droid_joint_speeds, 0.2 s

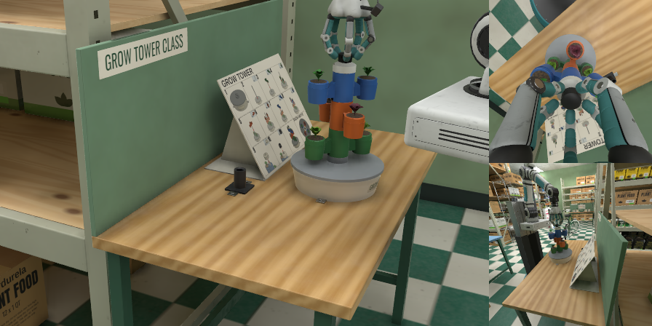R joints 15 5 120 0 56 -30, 472 -105 360, 0 0 -100, 97 26 0, 42, tips 0 -29 146, 27 -9 146, 17 23 146, -17 23 147, -27 -9 147. Torso joints 713. Base. Camera -259 1232 655, 57 -73 -37, -78 -62 2

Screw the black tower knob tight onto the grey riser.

[0.01, 0.01, -0.01, 0.00, 0.01, -1.98, 0.74, 0.000, 0.000, 0.000, 0.000, 0.000, 0.000, 0.000, 0.000, 0.000, 0.000, 0.000, 0.000, 0.000, 0.000, 0.000, 0.000, 0.000, 0.000, 0.00]
